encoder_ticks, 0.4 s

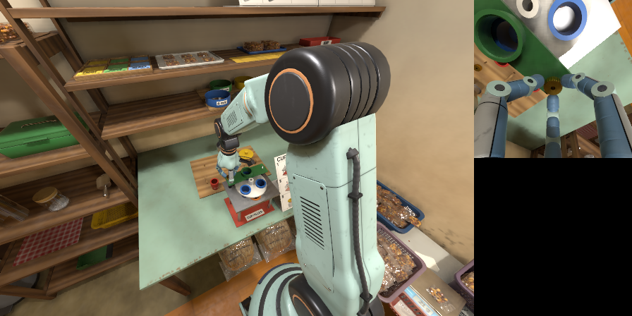R joints -3 19 110 1 46 -105, 459 25 1039, 2 1 -100, -30 95 1, 26, tips 0 -22 146, 18 10 146, -18 10 146. Torso joints 320. Base. Head -24 44. Camera 43 176 1576, 65 -30 -70, -41 -91 0
2016,2266,3296,2055,2572,854,26,0,-22,146,18,10,146,-18,10,146,320,0,0,2048,1771,2549

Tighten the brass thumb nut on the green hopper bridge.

2016,2267,3296,2055,2571,854,34,0,-25,146,21,12,147,-22,13,147,320,0,0,2048,1773,2550
